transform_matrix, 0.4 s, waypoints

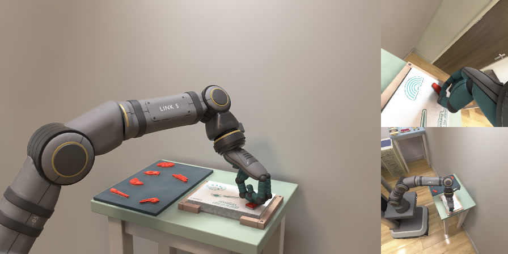R 534 -160 26, 1 0 -100, -2 -100 0, 0, tips 14 34 91, 16 44 92, 5 36 62. Base. Camera -47 -595 378, 66 70 -26, 73 -69 -1
matrix: 1.000 -0.018 0.007 0.534 -0.018 -1.000 0.004 -0.160 0.007 -0.004 -1.000 0.026; gripper: 0.000; thumb: 0.014 0.034 0.091; index: 0.016 0.044 0.092; middle: 0.005 0.036 0.062
base: 0.000 0.000 0.000

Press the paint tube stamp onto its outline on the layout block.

matrix: 1.000 -0.009 0.002 0.547 -0.009 -1.000 -0.002 -0.161 0.002 0.002 -1.000 0.018; gripper: 0.001; thumb: 0.018 0.054 0.076; index: 0.020 0.025 0.077; middle: 0.005 0.037 0.058
